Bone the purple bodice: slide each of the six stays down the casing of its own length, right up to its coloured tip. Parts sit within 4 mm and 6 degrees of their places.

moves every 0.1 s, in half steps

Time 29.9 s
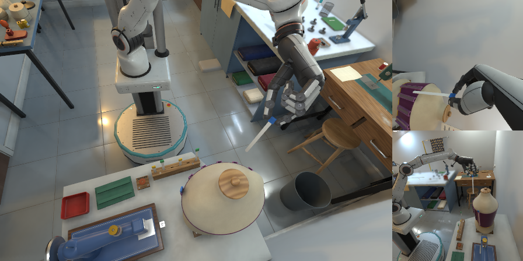C558 R562600323454566440581503441000t530554677i531588678m509562606r486557594l470554589e474563434

R492506475498500498500
R494500493498500498500
hold
R497496503
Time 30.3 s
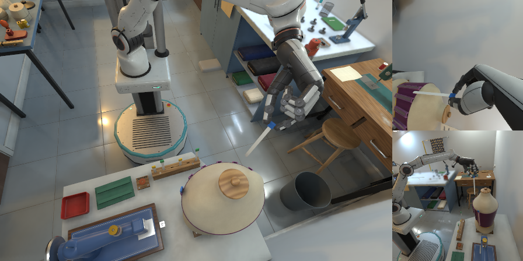C558 R561601321455566440581502441000t530554677i531588678m509562606r486557594l470554589e474564432

hold
hold
R496498501
hold
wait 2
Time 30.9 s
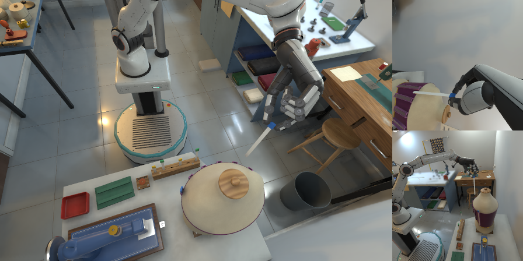C558 R561601321455566440581502441000t530554677i531588678m509562606r486557594l470554589e474564432

hold
hold
hold
R502500489
R507502476
